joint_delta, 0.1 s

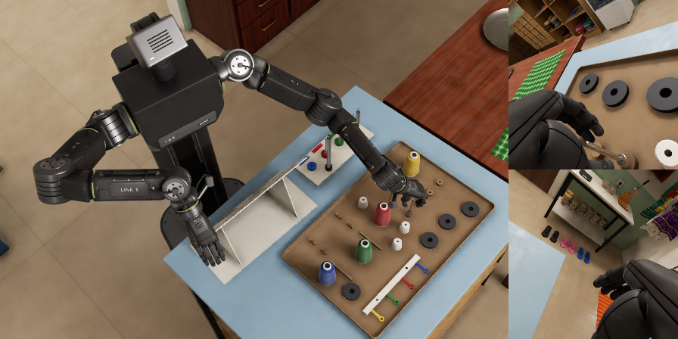R joints 130 37 -115 109 85 -68 72, 535 -117 439, 0 0 -100, 100 0 0, 81, tips 13 -10 103, 18 89 104, 3 90 105, -11 90 102, -24 88 86. L joints 43 43 -39 52 21 -66 72, 587 526 84, 0 -1 -100, -42 -91 1, 25, tips 13 -21 105, 20 -58 105, 5 -59 106, -9 -34 55, -18 -32 49. Torso joints 782. Base. Camera 1193 -208 1763, -50 19 -84, 49 86 -11

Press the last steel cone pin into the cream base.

L503456492405476572505501t500500500r500500500l501500499 B500500500
